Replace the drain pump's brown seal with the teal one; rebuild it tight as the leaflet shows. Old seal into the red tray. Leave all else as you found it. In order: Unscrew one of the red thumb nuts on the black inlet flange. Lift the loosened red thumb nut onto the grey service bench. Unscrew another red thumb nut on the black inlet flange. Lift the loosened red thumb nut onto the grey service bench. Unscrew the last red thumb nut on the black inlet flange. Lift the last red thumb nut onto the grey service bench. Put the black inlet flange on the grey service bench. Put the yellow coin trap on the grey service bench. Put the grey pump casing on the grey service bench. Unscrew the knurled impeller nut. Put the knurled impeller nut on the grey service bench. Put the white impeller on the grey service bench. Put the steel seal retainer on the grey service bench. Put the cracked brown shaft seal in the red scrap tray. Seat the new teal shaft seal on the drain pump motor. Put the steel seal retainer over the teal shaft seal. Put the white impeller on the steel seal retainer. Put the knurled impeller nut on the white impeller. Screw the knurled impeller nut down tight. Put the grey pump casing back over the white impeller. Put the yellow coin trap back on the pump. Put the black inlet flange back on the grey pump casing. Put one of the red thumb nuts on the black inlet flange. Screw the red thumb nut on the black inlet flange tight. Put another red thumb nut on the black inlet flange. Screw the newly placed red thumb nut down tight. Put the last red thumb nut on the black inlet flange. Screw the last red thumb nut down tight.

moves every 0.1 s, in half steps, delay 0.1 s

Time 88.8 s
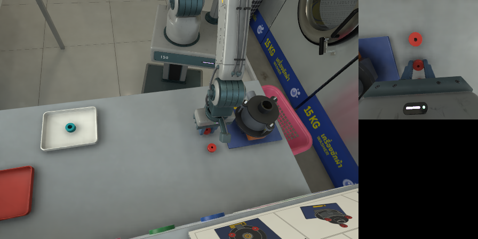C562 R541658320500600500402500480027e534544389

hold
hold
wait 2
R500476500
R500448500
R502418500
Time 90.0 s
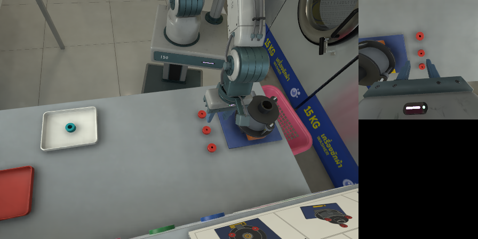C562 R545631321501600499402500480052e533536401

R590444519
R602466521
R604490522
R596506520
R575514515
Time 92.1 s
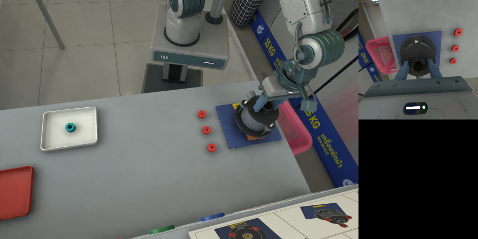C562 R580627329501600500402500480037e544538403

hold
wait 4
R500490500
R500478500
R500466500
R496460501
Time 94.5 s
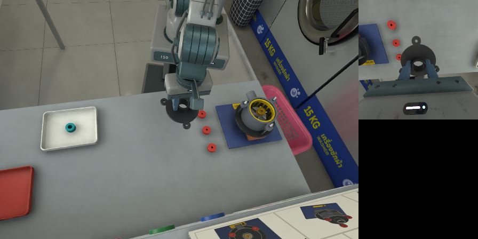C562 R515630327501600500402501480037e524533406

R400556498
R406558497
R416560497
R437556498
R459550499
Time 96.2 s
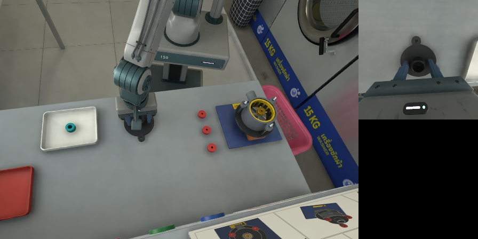C562 R484656326501600500402501480052e512543390

hold
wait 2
R500490500e510498502
R500478500
R502466500
R504460501
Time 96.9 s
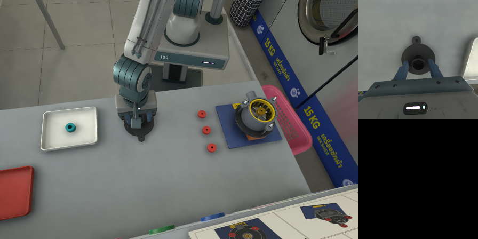C562 R484652326501600500402501480052e513542391

R527456500
R555454500
R582452502
R594452503500500500486
R600456502
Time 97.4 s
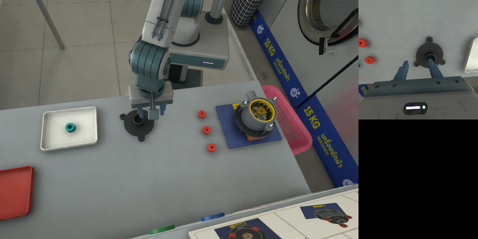C562 R497640327501600499402500480052e518537398

R602458503
R602460503
R604462503
R604464503
R604466503
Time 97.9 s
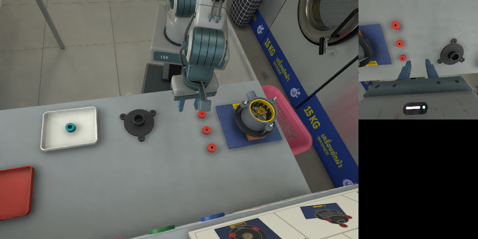C562 R524630327500600499402500480038e526533407

R604468501
R606470502
R606472504
R606474502
R608480502
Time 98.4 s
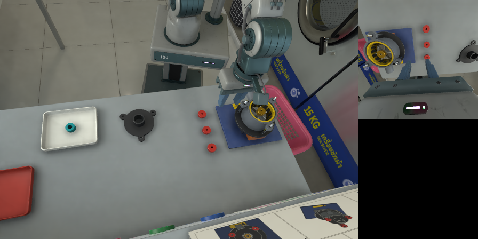C562 R552621328500600500402500480038e533533409

R608486502
R598496504
R582508502
R555520500
R533526499
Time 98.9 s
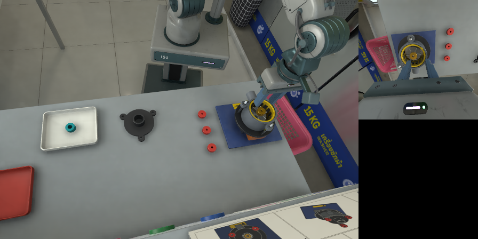C562 R579621328500600500402500480038e542536405

R512518501
hold
hold
hold
hold
R498516502
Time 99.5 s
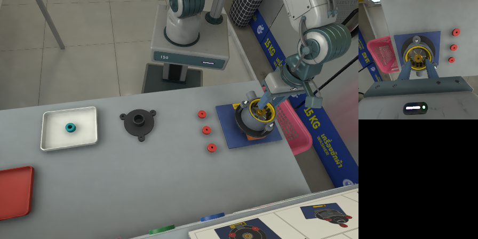C562 R580623328501600500402501480038e543537404

R498530502
R500536502502500500500
R500536500
R500534500
R500528500
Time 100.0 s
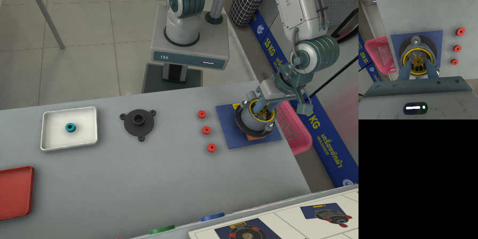C562 R580632329501600501402501480038e544539401

R500516502
R500504500500500500519
hold
R498498500
hold
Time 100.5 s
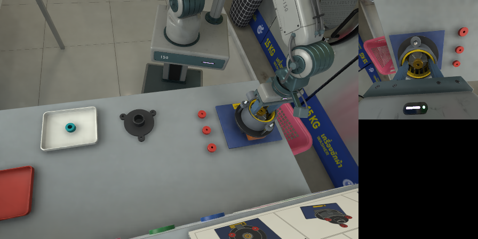C562 R580634329501600501402501480053e545539401

R500500500
hold
hold
hold
R498478500
R498456500
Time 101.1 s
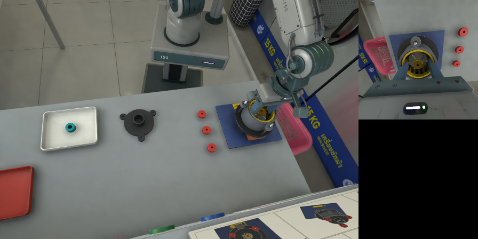C562 R580634329500600501402501480053e545539401

R500440502
R500436500
R500434500
R497434495
R490436479
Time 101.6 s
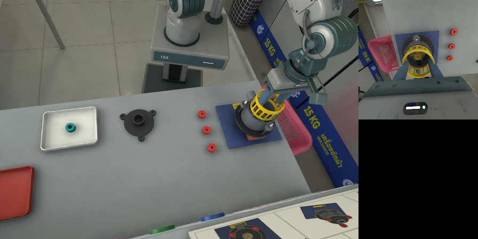C562 R580618329501600500402501480053e542537405

R483444457500502500500
R471464428
R464484408
R459510400
R461532403e510554422
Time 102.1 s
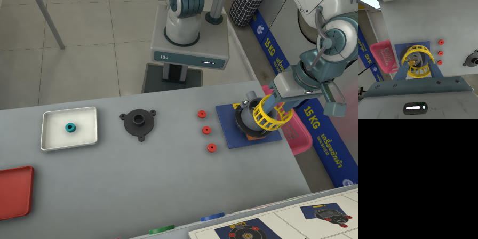C562 R572608310501600501402501480053e543543392

R465554412
R468570423
R475584439
R481594450
R487600466
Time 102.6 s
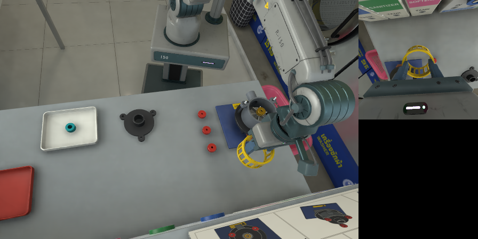C562 R565625292501600501402501480053e544555378

R491598477
R496582491
R499564496
R500546500
R500532500
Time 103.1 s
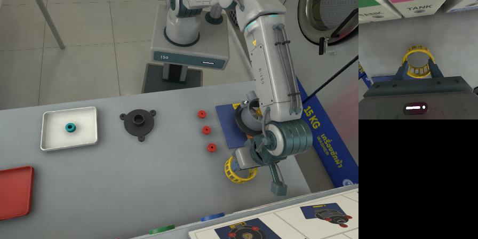C562 R563647288500600501402501480053e544564370

R500518500
R500506500
hold
hold
R500502500500500500490
R500502500500500500490
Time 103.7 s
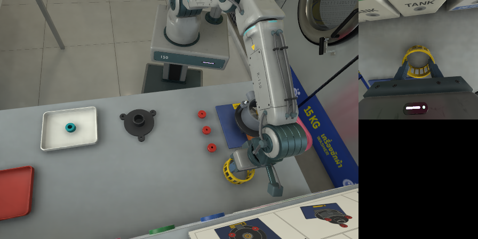C562 R563649288500600500402500480053e545565370

R500502500500500498496
hold
hold
hold
hold
hold
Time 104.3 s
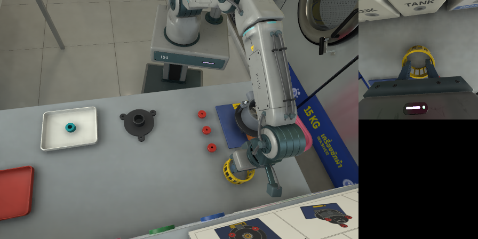C562 R563650288501600501402501480038e544565369

R500478500
R500452502
R501426506
R505412515
R515408534
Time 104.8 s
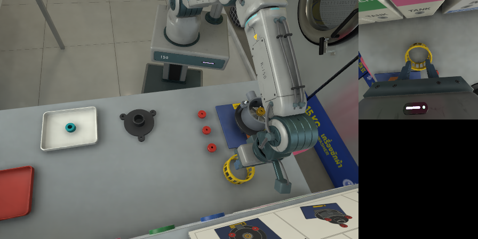C562 R563639288501600500402501480038e544562372

R522416554500500502540
R530436575500500502540
R535456588500500500540
R538476595500498500539
R539492597
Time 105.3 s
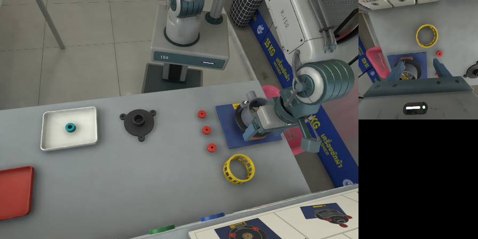C562 R571621306501600500402501480094e544548387

R538506593502500500500
R532510583
R525512563
R517510543
R509506523
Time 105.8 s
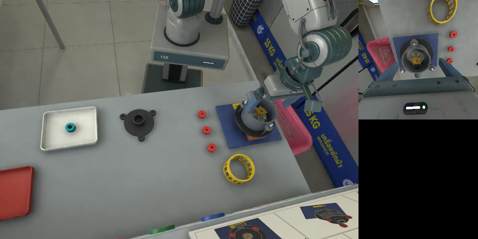C562 R579623327500600500402500480110e543538403

hold
hold
hold
hold
R500520498
